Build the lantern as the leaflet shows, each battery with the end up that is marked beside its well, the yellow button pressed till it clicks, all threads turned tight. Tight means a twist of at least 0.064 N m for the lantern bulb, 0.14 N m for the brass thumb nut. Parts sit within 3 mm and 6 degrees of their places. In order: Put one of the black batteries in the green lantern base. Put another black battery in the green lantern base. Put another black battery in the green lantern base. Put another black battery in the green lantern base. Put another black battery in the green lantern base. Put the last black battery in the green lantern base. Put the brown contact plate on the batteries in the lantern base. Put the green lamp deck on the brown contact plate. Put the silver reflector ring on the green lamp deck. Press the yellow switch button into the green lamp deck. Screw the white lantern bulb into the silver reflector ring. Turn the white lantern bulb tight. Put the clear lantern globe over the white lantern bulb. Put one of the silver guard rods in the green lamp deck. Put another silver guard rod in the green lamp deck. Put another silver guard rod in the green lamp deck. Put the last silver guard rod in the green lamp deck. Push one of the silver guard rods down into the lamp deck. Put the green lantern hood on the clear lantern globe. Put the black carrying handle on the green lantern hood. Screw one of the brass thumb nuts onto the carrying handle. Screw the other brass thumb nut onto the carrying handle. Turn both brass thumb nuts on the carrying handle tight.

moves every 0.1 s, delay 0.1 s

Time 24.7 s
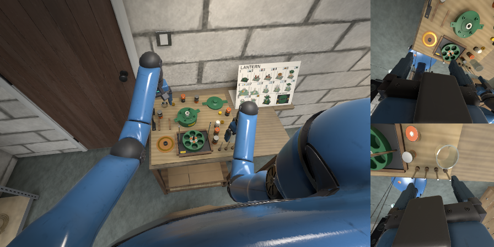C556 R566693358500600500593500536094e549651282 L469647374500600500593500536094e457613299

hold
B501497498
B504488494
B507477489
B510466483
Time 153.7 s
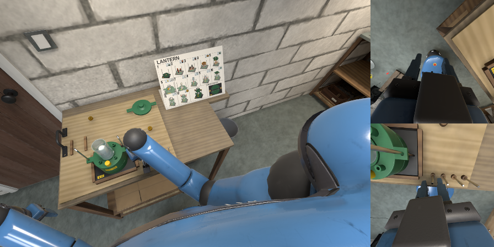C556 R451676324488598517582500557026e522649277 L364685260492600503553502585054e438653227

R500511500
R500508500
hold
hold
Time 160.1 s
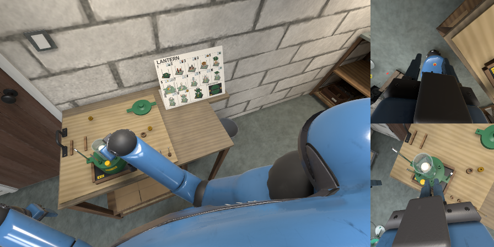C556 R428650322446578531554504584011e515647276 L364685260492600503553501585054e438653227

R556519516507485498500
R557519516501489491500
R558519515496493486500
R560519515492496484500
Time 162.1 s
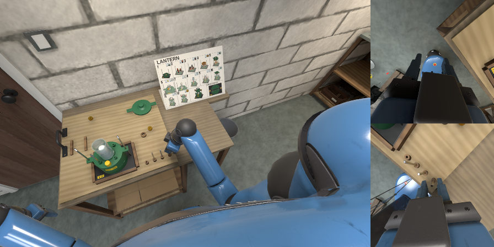C556 R479679335464593511530501595026e542653267 L364685260492600503553502585054e438653227

R500500500
hold
R500500500500500500473
hold
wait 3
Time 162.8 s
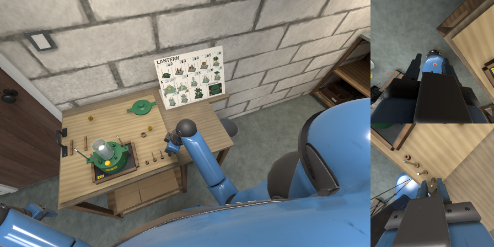C556 R479679335464593511530501595019e542653267 L364685260492600503553502585054e438653227

hold
R500498500
R500491500
R500484500
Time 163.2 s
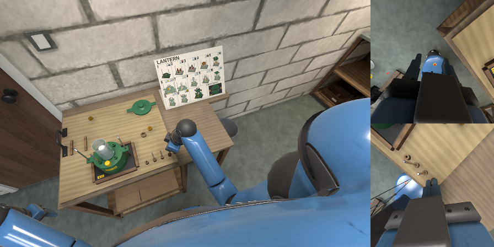C556 R479679335464593511530501595004e542653267 L364685260492600503552502585054e438653227

R498482501501499500500
R495483503501497500500
R483485510504491502500
R470486519507485504500
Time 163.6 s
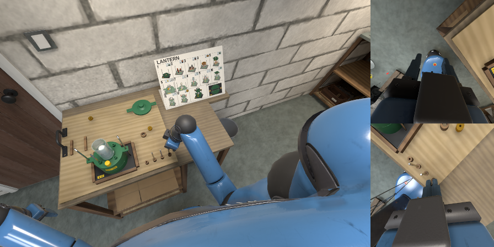C556 R477671336463592511527499596004e539652272 L364685260492600503552502585054e438653227

R457485526510479505500
R449483529512475506500
R445482525512473505500
R444481519511472502500
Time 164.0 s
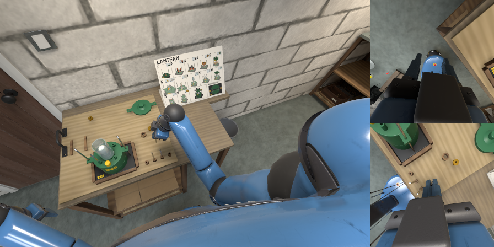C556 R458665347453588511494485599004e527648286 L364685260492600503552502585054e438653227

R443480509508470498500
R443480499505469495500
R445480486500467491500
R451480476495467488500
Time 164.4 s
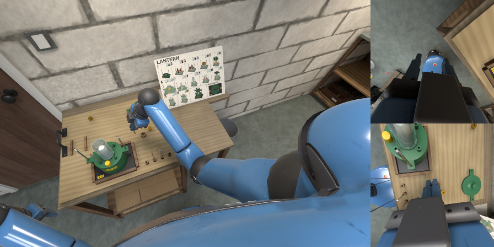C556 R436657350453588500456477587004e512640297 L364685260492600503552502585054e438653227

R461482472492471488500
R471485474491477490500
R481492481493484494500
R490498488496491497500
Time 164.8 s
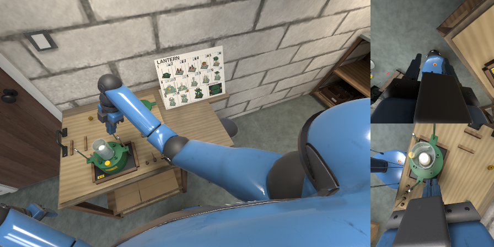C556 R417650339477593472418497558004e489618307 L364686260492600503552502585054e439653227

R496500494498496499500
hold
hold
hold
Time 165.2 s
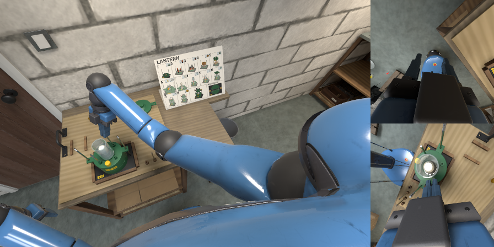C556 R415650336480593468415500553004e487616308 L364685260492600503552502585054e438653227

R501503500499500500500
R501506500
R500506500
R500505500
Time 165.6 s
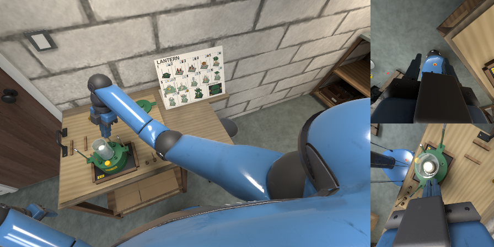C556 R415651336480592467415500553004e488617308 L364685260492600503552502585054e438653227

R500505500
R500505500
R500507500
R501508500
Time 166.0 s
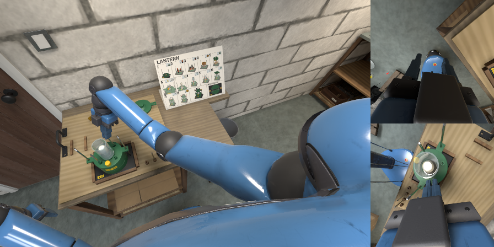C556 R415654337480592467415500553004e488617308 L364685260492600503552502585054e438653227

R501505500
R500501500
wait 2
R500500500500500500522
hold
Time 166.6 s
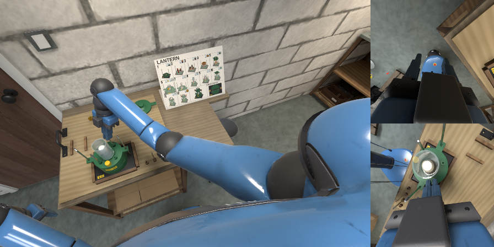C556 R415656337480592467415500553004e488618307 L364685260492600503553502585054e438653227

hold
hold
hold
hold
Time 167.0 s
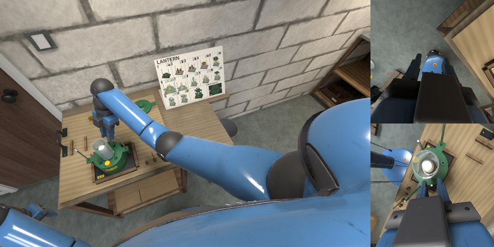C556 R415656337480592467415500553026e488618307 L364685260492600503553502585054e438653227

R500495500
R500487500
R500481500
R501479500
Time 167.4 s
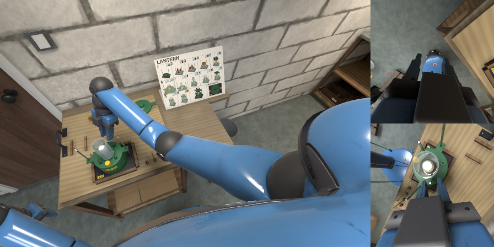C556 R415652337480592467415500553026e488617308 L364685260492600503552502585054e438653227

R502483506503501505500
R503493515508503512500
R506506525513506520500
R509516537517508529500
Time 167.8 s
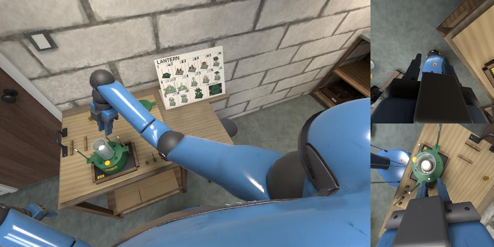C556 R416647341468592476418485555026e495624307 L364686260492600503553501585054e438653227

R517521542517512530500
R528522541512518526500
R536521531503523517500
R540519515493526507500
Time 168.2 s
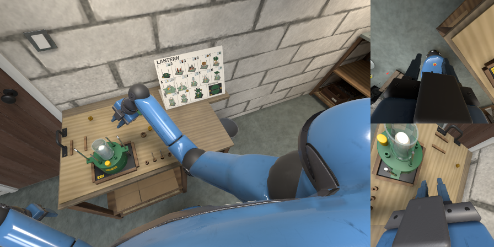C556 R423655356435576502441447561026e511638300 L364685260492600503553501585054e438653227

R541518493484527497500
R543518472478529488500
R542516457476530482500
R539514448477530479500
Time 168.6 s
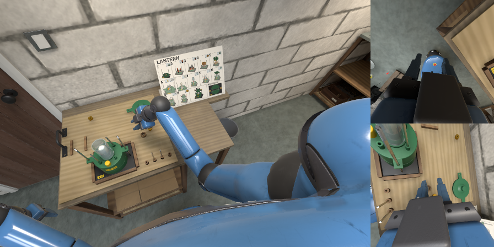C556 R441663355440579513471463588026e523646289 L364685260492600503553502585054e438653227

R535512449480528479500
R530510455485524481500
R523509466489518485500
R515508478493512490500
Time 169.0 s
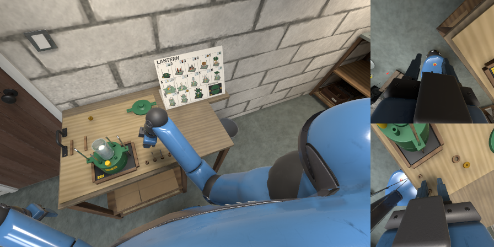C556 R457668334470595507506494600026e526649281 L364685260492600503553502585054e438653227

R507505488496506494500
R502502495
hold
R500500500500500500500
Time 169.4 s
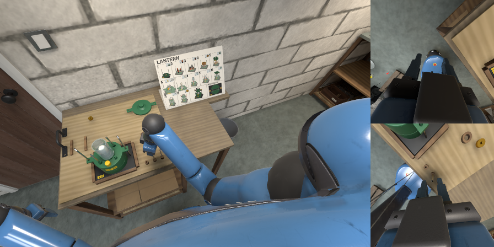C556 R461670328480598504517500599026e526650279 L364685260492600503553502585054e438653227

hold
R500505500
R500512500
R501516499
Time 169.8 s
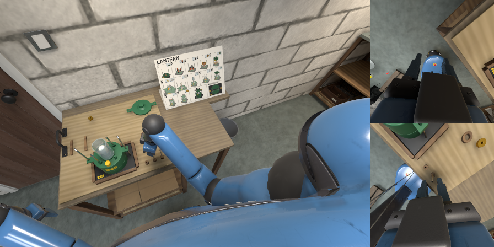C556 R461673328480598504517500599026e527650278 L364685260492600503553502585054e438653227

R501516499
R500514500
R500511500
R500507500
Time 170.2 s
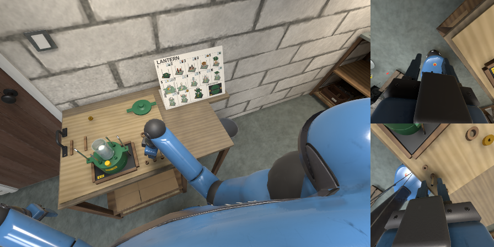C556 R461679328480598504517500599026e529651277 L364685260492600503552502585054e438653227

R500503500
hold
hold
R500499500500500500474
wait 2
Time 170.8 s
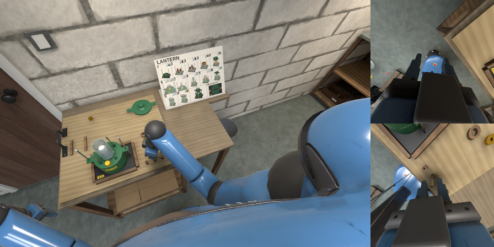C556 R461680328480598504517500599026e529651276 L364685260492600503552502585054e438653227

hold
hold
hold
R500499500
R500492500
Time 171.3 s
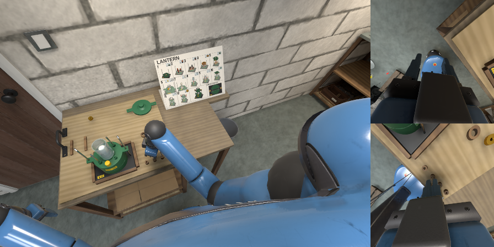C556 R461680328480598504517500599004e529651277 L364685260492600503552502585054e438653227

R500485500
R500482500
R497482502500498500500
R488484510502490501500
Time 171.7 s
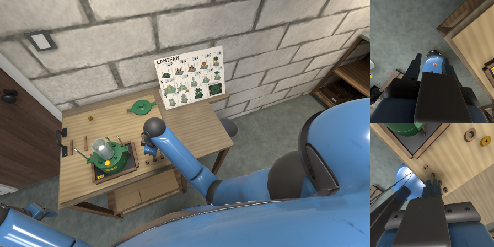C556 R461675328480598504517500599004e528650278 L364685260492600503552502585054e438653227

R478487519503481502500
R467486528505472502500
R459484534507466503500
R454483534508464504500
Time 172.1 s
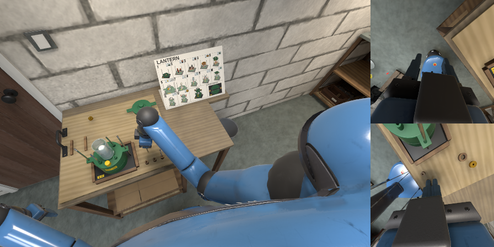C556 R451668335477597502490495599004e519646286 L364685260492600503552502585054e438653227

R452483531509465504500
R449482525508469503500
R446481516507473502500
R445481505505478501500
